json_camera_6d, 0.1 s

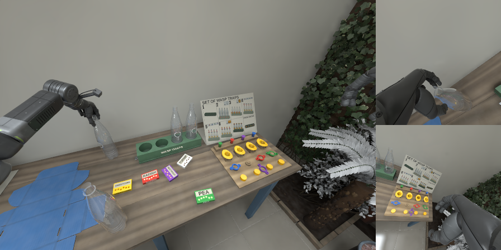R 440 -43 334, 0 81 59, 9 -59 80, 52, tips 15 13 124, 24 80 125, 7 80 125, -10 40 66, -21 39 59. L -470 -22 669, 0 81 58, 34 55 -77, 48, tips 15 -15 124, 24 -78 126, 6 -78 125, -10 -40 66, -22 -39 60. Base. Head 0 36. Camera 645, 0 -81 -59
{"right": {"position": [0.440, -0.043, 0.334], "rotation": [-0.996, -0.052, 0.069, 0.086, -0.590, 0.803], "gripper": 0.052, "thumb": [0.015, 0.013, 0.124], "index": [0.024, 0.080, 0.125], "middle": [0.007, 0.080, 0.125], "ring": [-0.010, 0.040, 0.066], "little": [-0.021, 0.039, 0.059]}, "left": {"position": [-0.470, -0.022, 0.669], "rotation": [0.942, -0.197, 0.272, 0.336, 0.548, -0.766], "gripper": 0.048, "thumb": [0.015, -0.015, 0.124], "index": [0.024, -0.078, 0.126], "middle": [0.006, -0.078, 0.125], "ring": [-0.010, -0.040, 0.066], "little": [-0.022, -0.039, 0.060]}, "base": [0.000, 0.000, 0.000], "head": [0.002, 0.627]}

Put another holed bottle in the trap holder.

{"right": {"position": [0.440, -0.043, 0.334], "rotation": [-0.996, -0.052, 0.069, 0.086, -0.590, 0.803], "gripper": 0.052, "thumb": [0.015, 0.013, 0.124], "index": [0.024, 0.080, 0.125], "middle": [0.007, 0.080, 0.125], "ring": [-0.010, 0.040, 0.066], "little": [-0.021, 0.039, 0.059]}, "left": {"position": [-0.470, -0.023, 0.669], "rotation": [0.996, 0.050, -0.080, -0.094, 0.585, -0.806], "gripper": 0.048, "thumb": [0.015, -0.015, 0.124], "index": [0.024, -0.078, 0.125], "middle": [0.006, -0.078, 0.125], "ring": [-0.010, -0.040, 0.066], "little": [-0.021, -0.039, 0.060]}, "base": [0.000, 0.000, 0.000], "head": [0.004, 0.629]}
